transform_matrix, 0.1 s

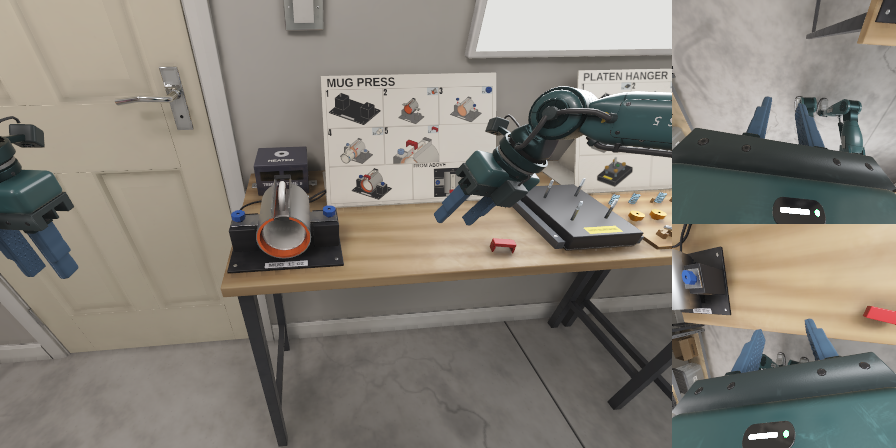R 545 -255 106, 25 36 -90, 23 -93 -30, 57. L 429 319 147, 1 0 -100, -16 -99 0, 34. Base. Head -5 36. Camera 116 -8 416, 81 -7 -59, -9 -100 0
right matrix: 0.940 0.229 0.253 0.545 0.129 -0.925 0.357 -0.255 0.316 -0.303 -0.899 0.106; gripper: 0.057
left matrix: 0.987 -0.163 0.006 0.429 -0.163 -0.987 -0.004 0.319 0.007 0.003 -1.000 0.147; gripper: 0.034
base: 0.000 0.000 0.000
head: -0.089 0.629

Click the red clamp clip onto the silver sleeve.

right matrix: 0.983 0.048 0.179 0.559 0.012 -0.981 0.194 -0.314 0.185 -0.188 -0.965 0.095
left matrix: 0.987 -0.163 0.006 0.429 -0.163 -0.987 -0.004 0.319 0.006 0.003 -1.000 0.147
